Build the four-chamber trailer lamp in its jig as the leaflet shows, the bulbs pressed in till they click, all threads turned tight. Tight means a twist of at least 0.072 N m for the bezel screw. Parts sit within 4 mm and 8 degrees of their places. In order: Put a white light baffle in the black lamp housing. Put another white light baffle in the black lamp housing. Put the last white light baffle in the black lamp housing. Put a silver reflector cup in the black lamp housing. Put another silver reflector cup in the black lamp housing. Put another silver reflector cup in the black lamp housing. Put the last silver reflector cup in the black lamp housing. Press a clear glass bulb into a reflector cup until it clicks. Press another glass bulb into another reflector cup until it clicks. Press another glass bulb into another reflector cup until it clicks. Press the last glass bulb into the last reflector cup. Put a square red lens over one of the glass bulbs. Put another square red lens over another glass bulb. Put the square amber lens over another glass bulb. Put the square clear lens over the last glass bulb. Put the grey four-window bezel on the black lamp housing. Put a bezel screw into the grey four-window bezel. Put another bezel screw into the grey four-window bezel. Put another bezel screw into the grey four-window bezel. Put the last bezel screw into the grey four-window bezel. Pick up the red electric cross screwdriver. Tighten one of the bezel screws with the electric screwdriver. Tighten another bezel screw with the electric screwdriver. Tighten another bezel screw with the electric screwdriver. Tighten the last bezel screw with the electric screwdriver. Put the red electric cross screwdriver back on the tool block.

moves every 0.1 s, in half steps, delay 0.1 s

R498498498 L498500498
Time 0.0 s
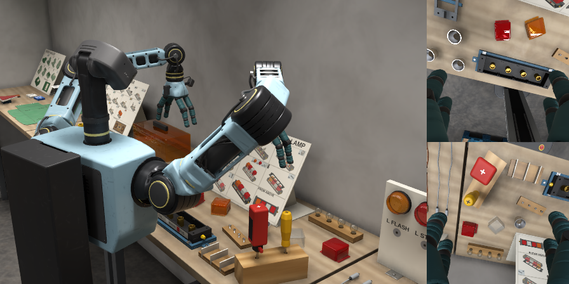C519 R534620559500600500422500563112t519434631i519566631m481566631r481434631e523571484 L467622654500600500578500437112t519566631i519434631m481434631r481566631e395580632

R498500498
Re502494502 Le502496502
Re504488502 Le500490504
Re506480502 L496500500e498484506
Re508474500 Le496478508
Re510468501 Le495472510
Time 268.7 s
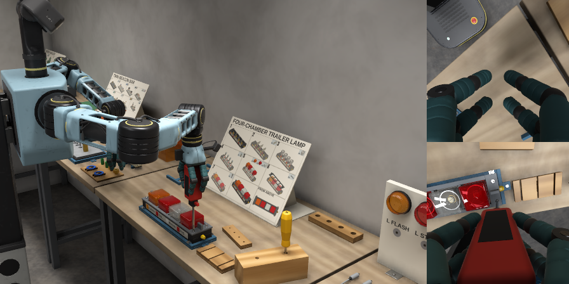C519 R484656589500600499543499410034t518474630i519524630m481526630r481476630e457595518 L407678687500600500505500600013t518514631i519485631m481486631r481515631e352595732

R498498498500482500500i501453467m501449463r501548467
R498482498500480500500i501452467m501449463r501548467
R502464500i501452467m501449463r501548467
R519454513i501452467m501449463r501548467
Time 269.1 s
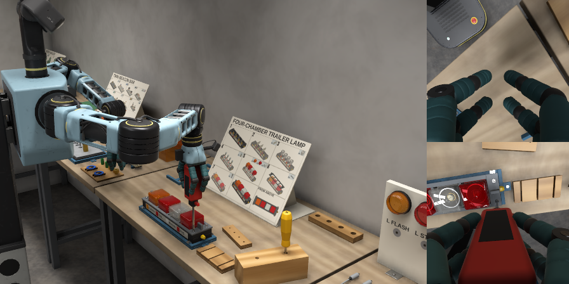C519 R484656589500600498548498412034t519474630i519524630m481526630r481476630e457595518 L407678687500600500505500600013t518514631i519485631m481486631r481515631e352595732

R537458528502498498500i501452467m501449463r501548467
R548476537i501452467m501449463r501548467
R548492537i501452467m501449463r501548467
R533500526i501452467m501449463r501548467
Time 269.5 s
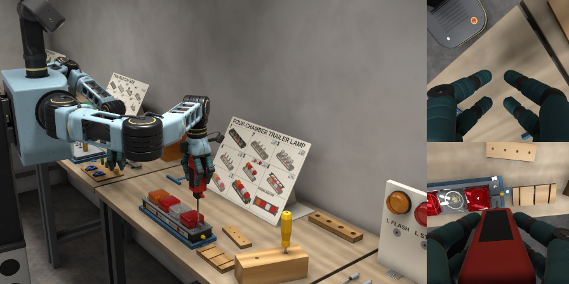C519 R489650592501600499552499414034t519474630i519524630m481526630r481476630e459594521 L407678687500600500505500600013t518514631i519485631m481486631r481515631e351595732

Ri502452467m501449463r501548467
R504498504i502452467m501449463r501548467
Ri502452467m501449463r502548467
Ri502452467m501449463r502548467
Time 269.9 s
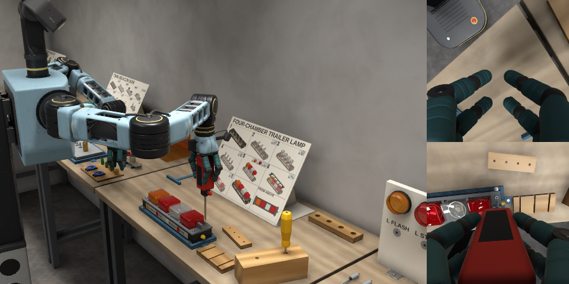C519 R493650595501600499552499414034t519474630i519524630m481526630r481476630e461595525 L407678687500600500505500600013t518514631i519485631m481486631r481515631e351595732

R498498500500500498500i502452467m501449463r502548467
Ri502452467m501449463r502548467
Ri502452467m501449463r502548467
Ri502452467m501449463r502548467
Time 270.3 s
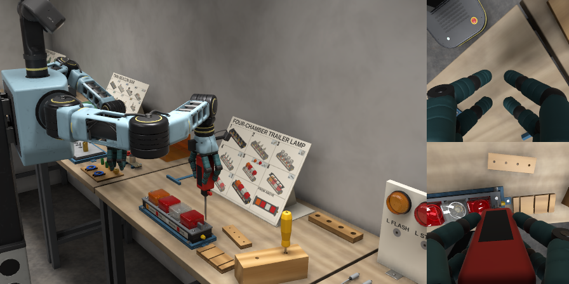C519 R493650595501600500552499414034t519474630i519524630m481526630r481476630e461595525 L407678687500600500505500600013t518514631i519485631m481486631r481515631e351595732

R500504502i502452467m501449463r502548467
R504510504i502452467m501449463r502548467
R506516506i502452467m501449463r502548467
R504516504i502452467m501449463r502548467
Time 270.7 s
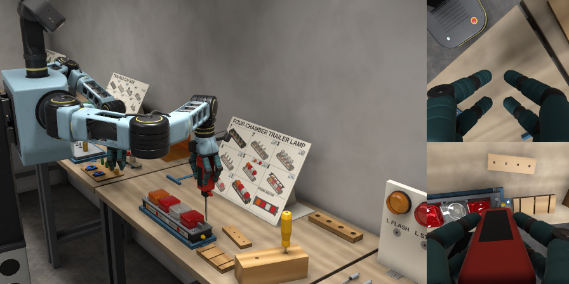C519 R494651595502600499552499414034t519474630i519524630m481526630r481476630e461595525 L407678687500600500505500600013t518514631i519485631m481486631r481515631e351595732

R500514502i502452467m501449463r502548467
R498510500i502452467m501449463r502548467
R496506500i502452467m501449463r502548467
Ri502452467m501449463r502548467
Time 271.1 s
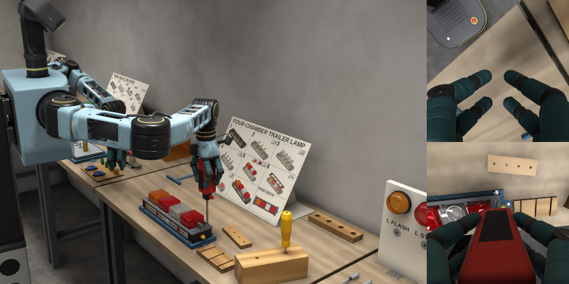C519 R494654596502600499552499414034t519474630i519524630m481526630r481476630e462596526 L407678687500600500505500600013t518514631i519485631m481486631r481515631e351595732

Ri502452467m501449463r502548467
Ri502452467m501449463r502548467
Ri502452467m501449463r502548467
Ri502452467m501449463r502548467
Ri502452467m501449463r502548467
R498504500i502452467m501449463r502548467
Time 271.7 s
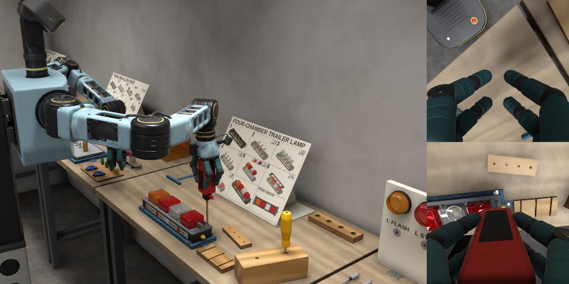C519 R494654596502600499552499414034t519474630i519524630m481526630r481476630e462596526 L407678687500600500505500600013t518514631i519485631m481486631r481515631e351595732

R498506500i502452467m501449463r502548467
Ri502452467m501449463r502548467
R498508498i502452467m501449463r502548467
Ri502452467m501450463r502548467
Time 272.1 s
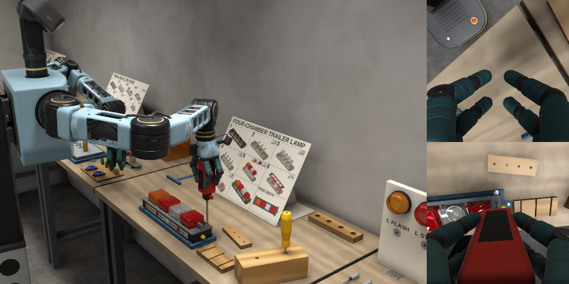C519 R494654596502600499552498414034t519474630i519524630m481526630r481476630e462596526 L407678687500600500505500600013t518514631i519485631m481486631r481515631e351595732

Ri502452467m501450463r502548467
R500508500i502452466m501450463r502548467
Ri502452466m501450463r502548467
R502510498i502452466m501450463r502548467
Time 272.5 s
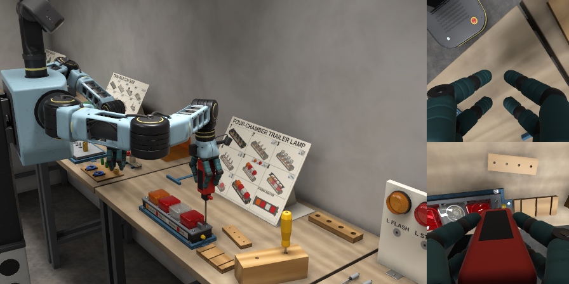C519 R494654596501600499552499414034t519474630i519524630m481526630r481476630e462596527 L407678687500600500505500600013t518514631i519485631m481486631r481515631e352595732

Ri502452467m501450463r502548467
Ri502453467m501450463r502548467
R498508498i502453467m501450463r502548467
Ri502452466m501450463r502548467
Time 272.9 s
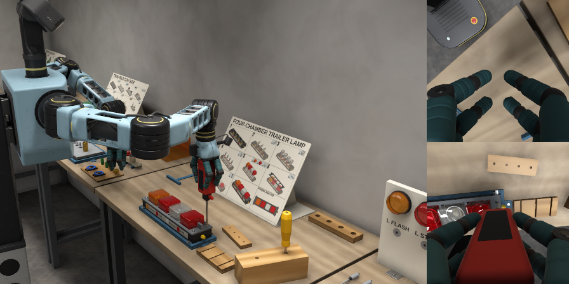C519 R494654596502600499552498414034t519474630i519524630m481526630r481476630e462596527 L407678687500600500505500600013t518514631i519485631m481486631r481515631e352595732

Ri502452466m501450463r502548467
Ri502453466m502450463r502548467
R500508496500502500500i502453467m502450463r502548467
R498508496i502453467m502450464r502548467
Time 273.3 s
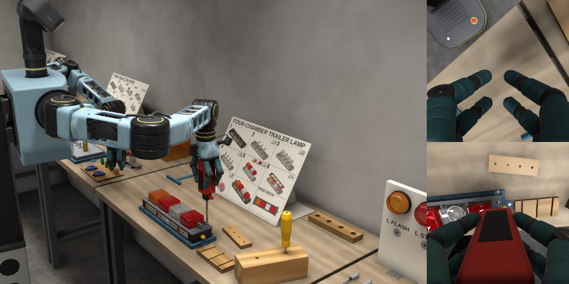C519 R494654596502600500552499414034t519474630i519524630m481526630r481475630e462596527 L407678688500600500505500600013t518514631i519485631m481486631r481515631e352595732

Ri502453467m502450464r502548467
Ri502452467m502450464r502548468
Ri502452466m502450463r502548467
R502508496i502453467m502450464r502548467
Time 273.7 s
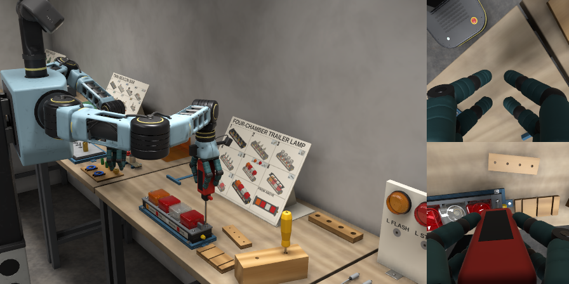C519 R494655596501600499551499414034t519474630i519524630m481526630r481476630e462596527 L407678687500600500505500600013t518514631i519485631m481486631r481515631e352595732

Ri502453467m502450464r502548467
R498510496i502453467m502450464r502548467
R498508500i502453467m502450464r502548467
Ri502452467m502450464r502548468
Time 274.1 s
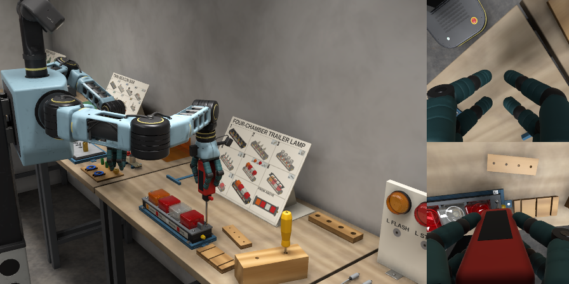C519 R494655596501600499551499414034t519474630i519524630m481526630r481476630e462596527 L407678687500600500505500600013t518514631i519485631m481486631r481515631e352595732

Ri502453467m502450464r502548468
Ri502453467m502450464r502548467
R498508496i502453467m502450464r502548467
Ri502453467m502450464r502548467
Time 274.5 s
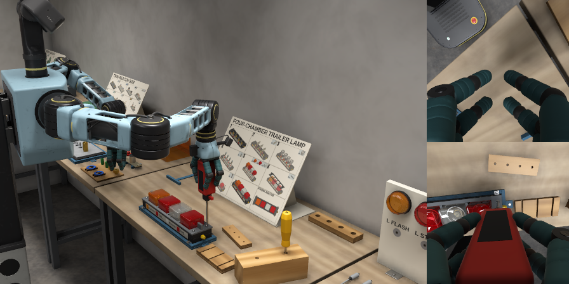C519 R494655596501600500551499414034t519474630i519524630m481526630r481475630e462596527 L407678687500600500505500600013t518514631i519485631m481486631r481515631e352595732

R498508500i502453467m502450464r502548467
Ri502453467m502450464r502548467
R502508498i502453467m502450464r502548467
Ri502453467m502450464r502548467
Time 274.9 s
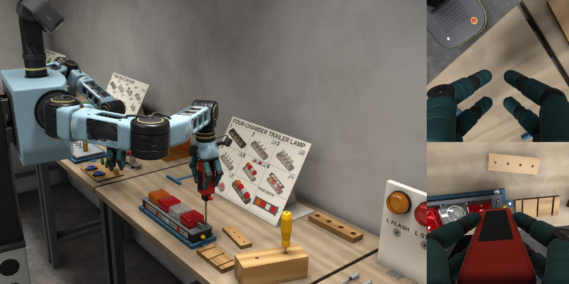C519 R494655596501600500551499414034t519474630i519524630m481526630r481475630e462596527 L407678687500600500505500600013t518514631i519485631m481486631r481515631e352595732

Ri502453467m502450464r502548467
Ri502453467m502450464r502548467
R498506498i502453467m502450464r502548467
Ri502453467m502450464r502548467
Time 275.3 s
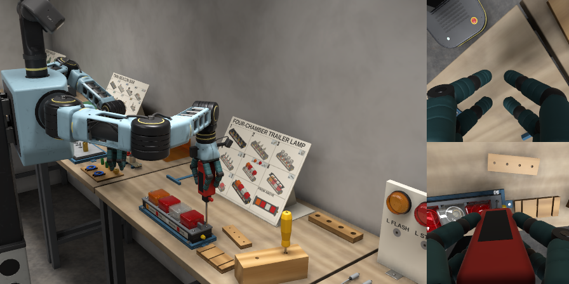C519 R494656596501600499551499414034t519474630i519524630m481526630r481475630e462596527 L407678687500600500505500600013t518514631i519485631m481486631r481515631e352595732

R498506498500502498500i502453467m502450464r502548467
R500508498i502453467m502450464r502548467
Ri502453467m502450464r502548467
Ri502453467m502450464r502548467
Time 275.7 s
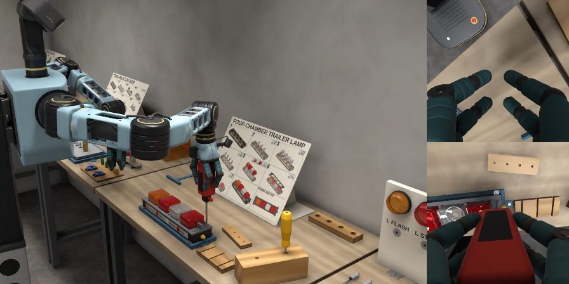C519 R494656596501600500551499414034t519474630i519524630m481526630r481476630e462596526 L407678687500600500505500600013t518514631i519485631m481486631r481515631e351595732

Ri502453467m502450464r502548467
Ri502453467m502450464r502548468
R500508500i502453467m502450464r502548468
Ri502453467m502449464r502547468
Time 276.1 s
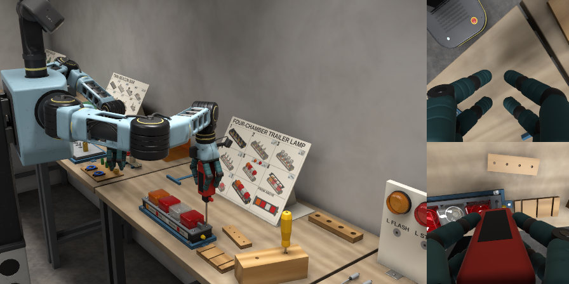C519 R494656596501600500552499414034t519474630i519523630m481526630r481476630e462596526 L407678687500600500505500600013t518514631i519485631m481486631r481515631e352595732

Rt500535485i502453467m502449464r502547468
Ri502453467m502449464r502547468
R500510500i502453467m502449464r502547468
Ri502453467m502449464r502547468
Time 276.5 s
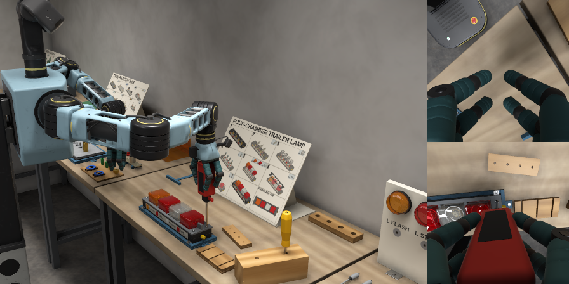C519 R494656596501600500552499415034t519474630i519523630m481526630r481476630e462596526 L407678687500600500505500600013t518514631i519485631m481486631r481515631e352595732

R500508498i502453467m502449464r502547468
Ri502453467m502449464r502547468
R500508498i502453467m502449464r502547468
Ri502453467m502449464r502547468
Ri502453467m502449464r502547468
Ri502453467m502449464r502547468
Ri502453467m502449464r502547468
Ri502453467m502449464r502547468
Ri502453467m502449464r502547468
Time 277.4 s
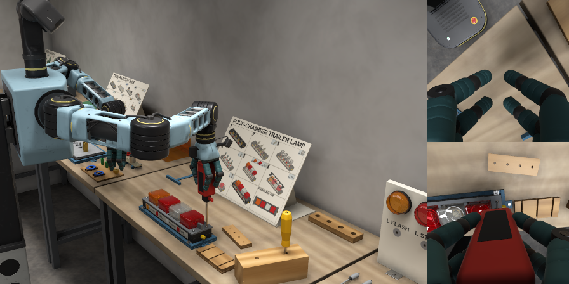C519 R494656596501600500552499414034t519474630i519523630m481526630r481476630e462596527 L407678687500600500505500600013t518514631i519485631m481486631r481515631e352595732

R500508498500504500500i502453467m502449464r502547468
Ri502453467m502450464r502547468
Ri502453467m502450464r502547468
Ri502453467m502449464r502547468
Ri502453467m502450464r502547468
Ri502453467m502450464r502547468
Ri502453467m502450464r502547468
Ri502453467m502450464r502547468
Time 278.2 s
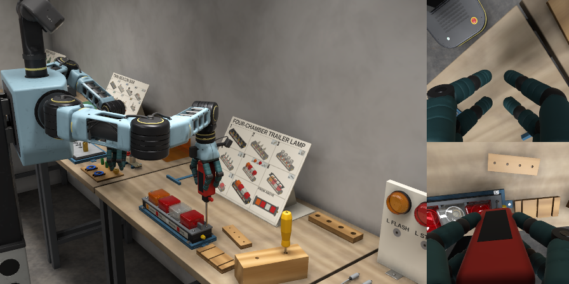C519 R494656596501600499551499414034t519474630i519523630m481526630r481476630e462596527 L407678687500600500505500600013t518514631i519485631m481486631r481515631e352595732

Ri502453467m502450464r502547468
R500504498500492500500i502453467m502450464r502547468
R500496498500482500500i502453467m502450464r502547468
R502474496500482500500i502453467m502450464r502548468
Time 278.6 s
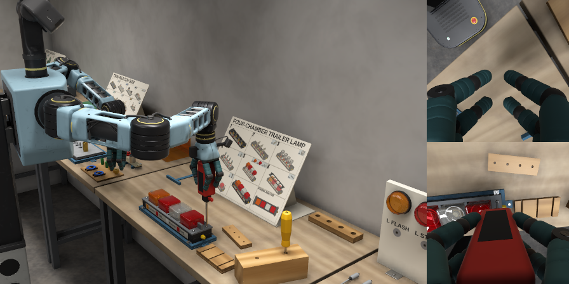C519 R494656596501600499552499414034t519474630i519524630m481526630r481476630e462596527 L407678687500600500505500600013t518514631i519485631m481486631r481515631e352595732

R507450488i502453467m502450464r502548468
R522438459502500498500i502453467m502450464r502548468
R538446424500508498500i502453467m502450464r502548467
R556466393500514498500i502453467m502450464r502548467
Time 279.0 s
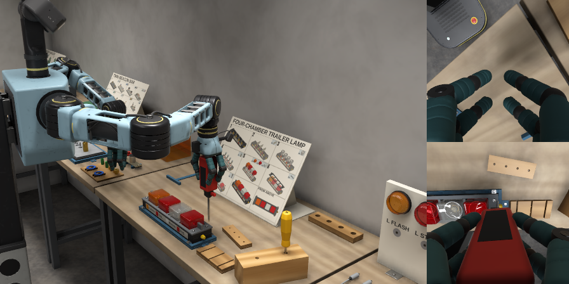C519 R496650593501600500557499418034t519474630i519524630m481526630r481476630e461595525 L407678687500600500505500600013t518514631i519485631m481486631r481515631e351595732

R567482377500516500500i502453466m502450464r502548467
R573492370500518500500i502453466m502450464r502548467
R575496366500518500500i502453466m502450464r502548467
R575498366500518498500i502453466m502450464r502548467
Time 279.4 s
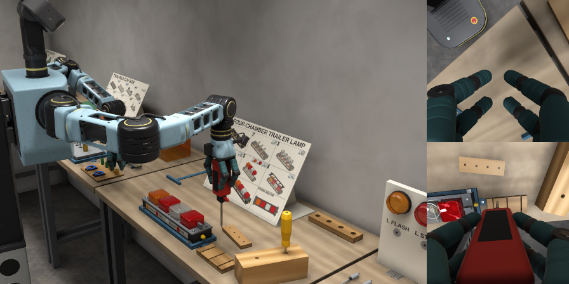C519 R505647578501600500552500414034t519474630i519524630m481526630r481476630e456594518 L407678687500600500505500600013t518514631i519485631m481486631r481515631e351595732

R573498366500518498500i502453466m502450464r502548467
R573498368498518498500i502453466m502450464r502548467
R571498370498518498500i502453466m502450464r502548467
R562498387498516498500i502453466m502450464r502548467
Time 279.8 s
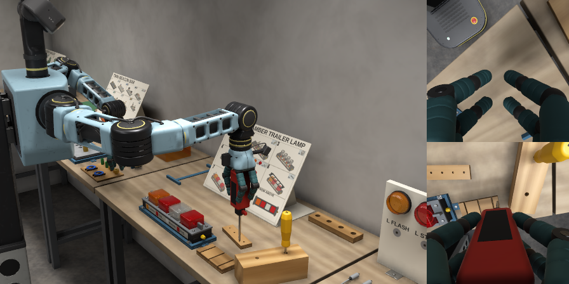C519 R519647555501600501542500409034t519474630i519524630m481526630r481476630e453594514 L407678687500600500505500600013t518514631i519485631m481486631r481515631e351595732

R549498409500512498500i502453466m502450464r502548467
R531496442i502453466m502450464r502548467
R514496471498504498500i502453466m502450464r502548467
Ri502453466m502450464r502548467
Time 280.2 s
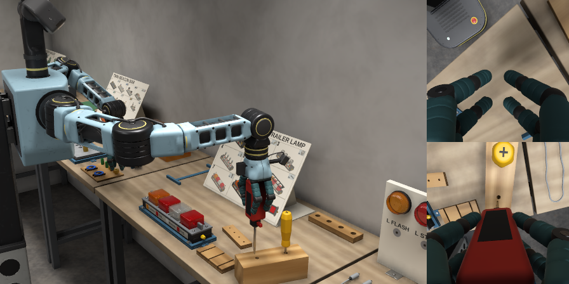C519 R527647542501600501536500407034t519474630i519524630m481526630r481476630e454595515 L408678687500600500505500600013t518514631i519485631m481486631r481515631e351595732

Ri502453466m502450464r502548467
Ri502453466m502450464r502548467
Ri502453466m502450464r502548467
R498498502i502453466m502450464r502548467
R504502508i502453466m502450464r502548467
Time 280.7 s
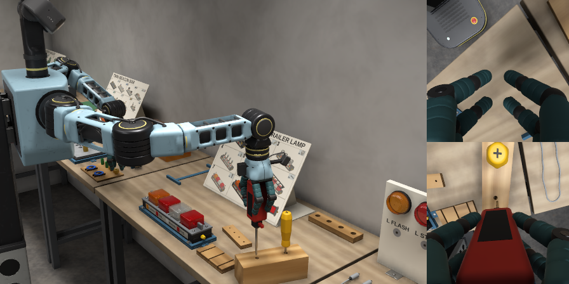C519 R528647540502600500535499407034t519474630i519524630m481526630r481476630e454595515 L407678687500600500505500600013t518514631i519485631m481486631r481515631e351595732

R507510512i502453466m502450464r502548467
R505518512i502453466m502450464r502548467
R501528510i502453466m502450464r502548467
R498538504i502453466m502450464r502548467
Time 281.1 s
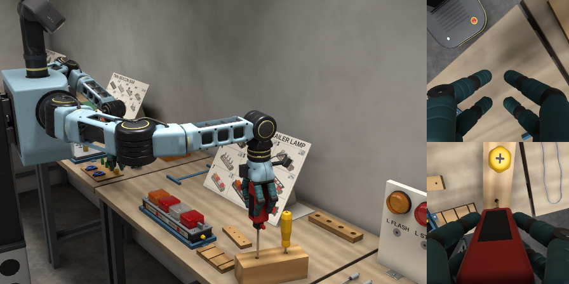C519 R529650542502600500536499407034t519474630i519524630m481526630r481476630e455595516 L407678687500600500505500600013t518514631i519485631m481486631r481515631e351595732

R496544502i503453466m502450464r503548467
R498556500i503453467m502450465r503548467
R498564502t499535484i503453466m502450464r503548467
R498560502i503453466m502450464r503548467e508510508
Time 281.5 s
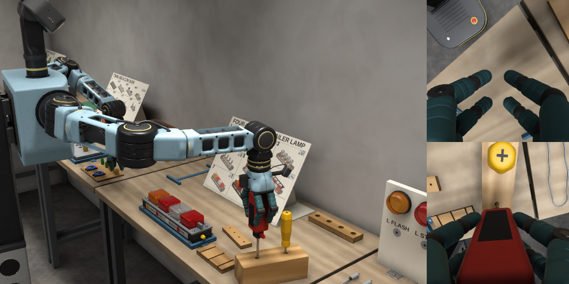C519 R529657542502600500535499406034t519474630i519524630m481526630r481476630e455597517 L407678687500600500505500600013t518514631i519485631m481486631r481515631e351595732

R498552502t499527490i502461478m502458477r502540479
R496534502t500510497i501485495m501484495r501515495
Rt500499500i500501500m500501500r500499500
Rt500497500i500503500m500503500r500497500
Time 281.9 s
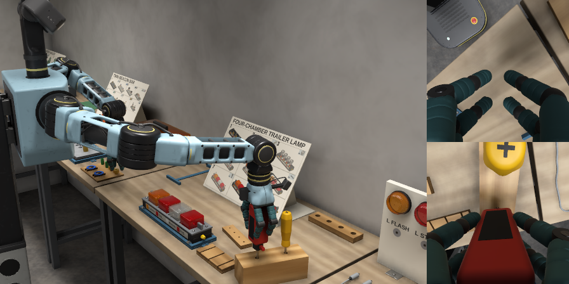C519 R529665542502600500536499407035t519473630i519524630m481526630r481475630e456598518 L407678687500600500505500600013t518514631i519485631m481486631r481515631e351595732

Rt500496500i500504500m500504500r500496500
R498498500t500492500i500510500m500508500r500491500
R498498500t500492501m500508501r500492501
Rt500496501i500506501m500505501
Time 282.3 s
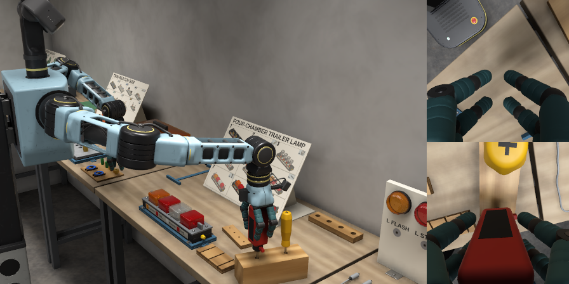C519 R529666542502600500535499407050t519466630i519532631m481533630r481468630e456598518 L407678687500600500505500600013t518514631i519485631m481486631r481515631e351595732

hold
R496494500
R496476500
R496452500
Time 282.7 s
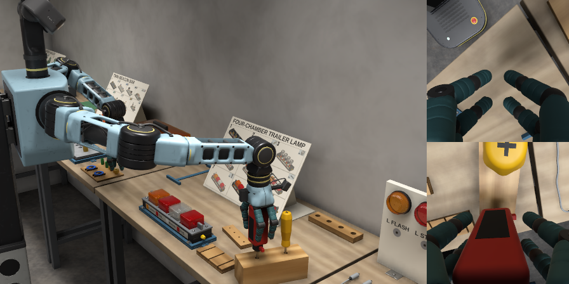C519 R529666542502600500536499407056t519464631i519536631m481536631r481464631e456598518 L407678687500600500505500600013t518514631i519485631m481486631r481515631e351595732

R498426502
R496406502
R496396502
R496394500
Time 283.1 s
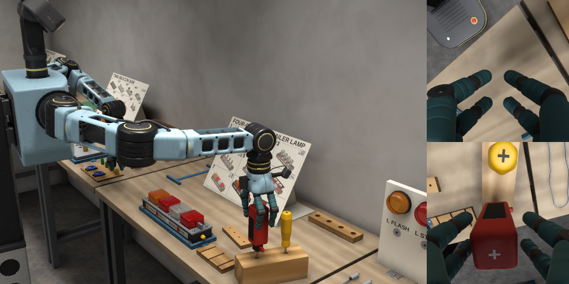C519 R529655542502600500536499407056t519464631i519536631m481536631r481464631e455596517 L407678687500600500505500600013t518514631i519485631m481486631r481515631e351595732

R496404500
R496420500
R496446500
R498470500
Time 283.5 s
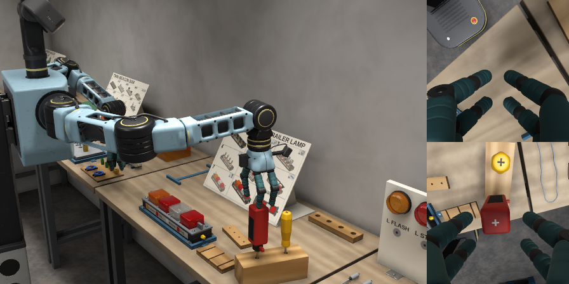C519 R529641542502600500535499407056t519464631i519536631m481536631r481464631e455593516 L407678687500600500505500600013t518514631i519485631m481486631r481515631e351595732

hold
hold
hold
hold
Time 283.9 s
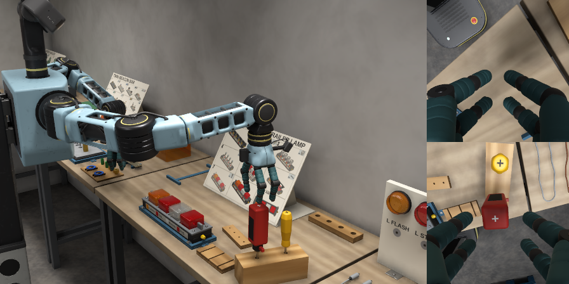C519 R529639542502600500535499406056t519464631i519536631m481536631r481464631e456592517 L407678687500600500505500600013t518514631i519485631m481486631r481515631e351595732

hold
hold
hold
hold
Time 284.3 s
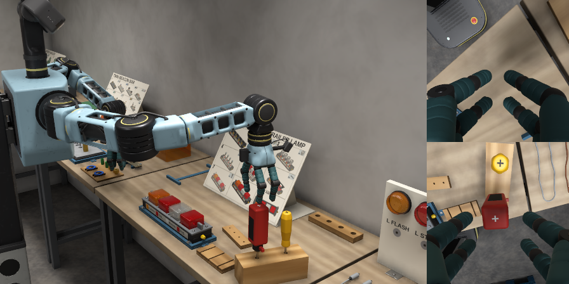C519 R529639542502600500535499407056t519464631i519536631m481536631r481464631e456592517 L407678687500600500505500600013t518514631i519485631m481486631r481515631e351595732

hold
hold
hold
hold
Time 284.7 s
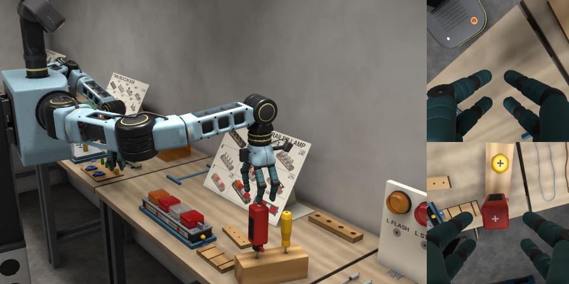C519 R529639542502600500535499407056t519464631i519536631m481536631r481464631e456592517 L407678687500600500505500600013t518514631i519485631m481486631r481515631e351595732

done
